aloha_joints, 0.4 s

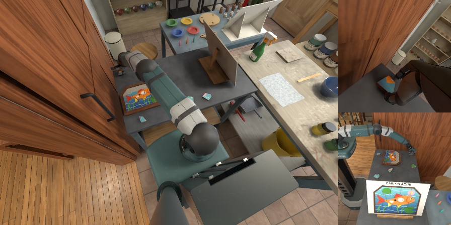R joints -13 79 45 19 13, 812 190 16, -1 14 -99, 100 4 0, 21, tips 15 21 124, 16 70 125, 7 44 68. Torso joints 716. Base. Camera -3 149 806, 40 -17 -90, -40 -92 0
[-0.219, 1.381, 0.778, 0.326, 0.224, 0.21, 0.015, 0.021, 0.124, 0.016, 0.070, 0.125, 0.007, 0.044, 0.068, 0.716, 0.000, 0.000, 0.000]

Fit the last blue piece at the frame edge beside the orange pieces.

[-0.231, 1.406, 0.711, 0.382, -0.032, 0.06, 0.015, 0.025, 0.123, 0.016, 0.066, 0.125, 0.007, 0.043, 0.069, 0.716, 0.000, 0.000, 0.000]
